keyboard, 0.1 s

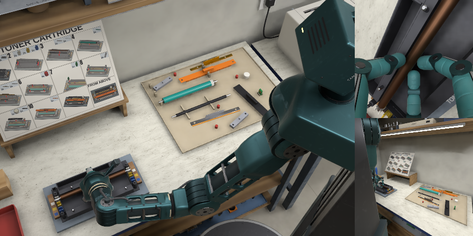R -243 1204 605, -22 87 45, 39 50 -78, 18, tips 0 -22 152, 13 7 150, -13 7 149. Base. Camera 1252, 2 80 60, 100 -3 0

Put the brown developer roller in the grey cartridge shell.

> z21 thumb 0 -1 0 index 1 0 0
